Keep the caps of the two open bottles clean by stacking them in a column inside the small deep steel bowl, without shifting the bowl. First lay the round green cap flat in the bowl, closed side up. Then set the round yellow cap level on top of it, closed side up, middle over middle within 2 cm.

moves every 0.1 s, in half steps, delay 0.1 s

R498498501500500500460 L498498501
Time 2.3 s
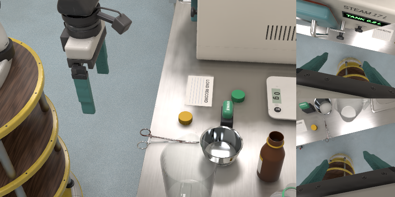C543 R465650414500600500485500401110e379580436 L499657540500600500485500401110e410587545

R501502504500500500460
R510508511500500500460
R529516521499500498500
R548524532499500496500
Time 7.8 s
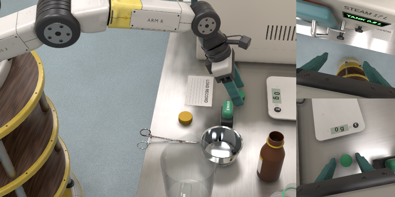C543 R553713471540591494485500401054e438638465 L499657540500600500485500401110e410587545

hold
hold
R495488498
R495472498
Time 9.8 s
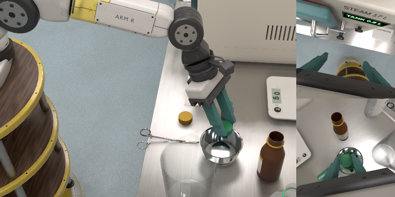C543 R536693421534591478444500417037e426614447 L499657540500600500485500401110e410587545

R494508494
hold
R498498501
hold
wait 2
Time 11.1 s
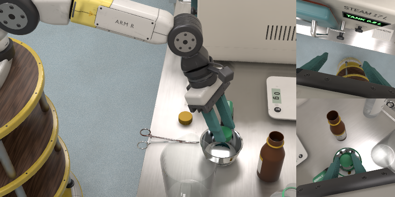C543 R536694420534591477445500417037e426614446 L499657540500600500485500401110e410587545

R496534501
R496546499
R497546499
R498540501
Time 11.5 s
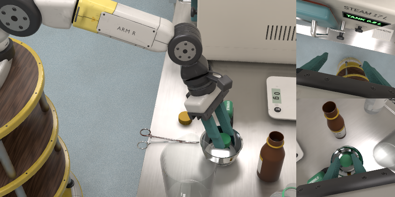C543 R535703420534591477444500417037e428617446 L499657540500600500485500401110e410587545

R496534501
R498526501500500500500
R497516499
R497510499
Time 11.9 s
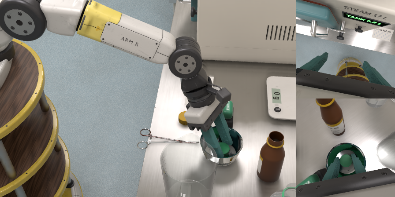C543 R535710420534591477444500417037e429619447 L499657540500600500485500401110e410587545

hold
R498502501
hold
hold
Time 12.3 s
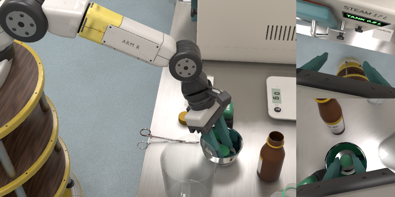C543 R536712420534591477444500417037e430620447 L499657540500600500485500401110e410587545

R496500501500500500505
hold
hold
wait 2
R497498499
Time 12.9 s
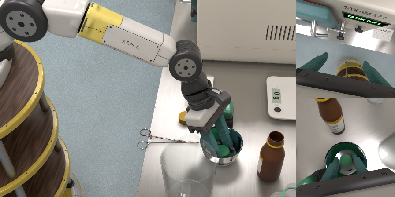C543 R535712420534591477444500417042e430620447 L499657540500600500485500401110e410587545

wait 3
R498486501
R498472501
R498448501
R495428504501500502500
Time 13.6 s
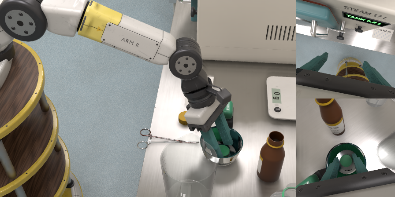C543 R535708420534591477444500417042e428617447 L499657540500600500485500401110e410587545

R483420523504500505500
R466430546505500509500
R450452569509500512500
R443480584510500516500
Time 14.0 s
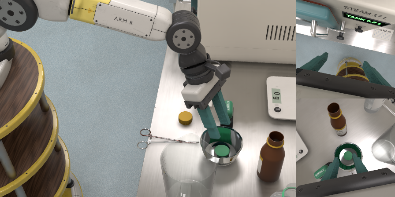C543 R531692427530593480445500417042e423609449 L499657540500600500485500401110e410587545

R441504589511500517500e488482519
R442520587510500516500e491486516
R450532569508500510500
R463538551504500505500
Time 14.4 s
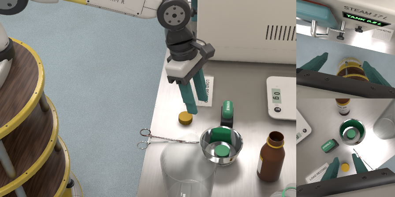C543 R519693444520597487445500417042e420605453 L499657540500600500485500401110e410587545

R480534526
R491524510
R494512502
R498502501
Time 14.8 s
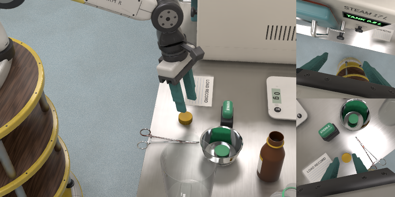C543 R515701452517598488444500417042e419604455 L499657540500600500485500401110e410587545

hold
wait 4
R497498497
hold
hold
